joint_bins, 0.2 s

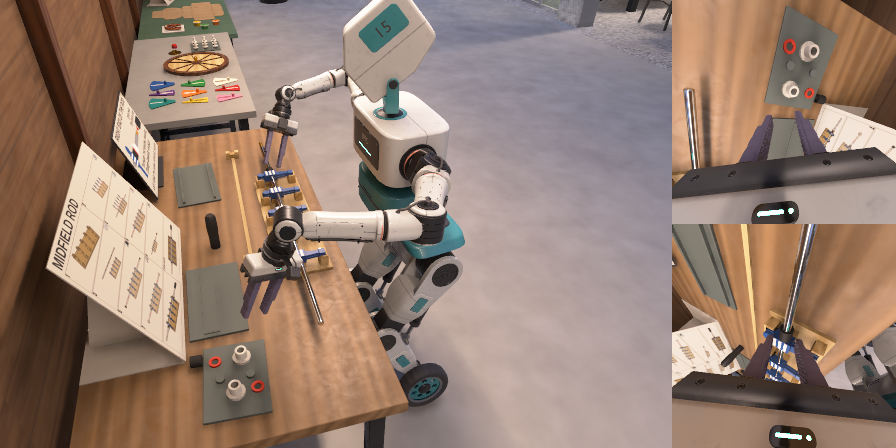R joints 82 104 -84 123 -60 56 94, 381 -329 80, 38 55 -75, -90 4 -43, 40. L joints 113 62 -108 78 -81 74 122, 587 432 122, 36 -7 -93, 90 31 32, 41. Torso joints 290. Base. Camera 662 1317 994, -24 -77 -59, -95 31 -2

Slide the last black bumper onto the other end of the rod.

134 130 145 133 127 145 128 80 121 122 130 116 131 118 148 82 128 128 128 128
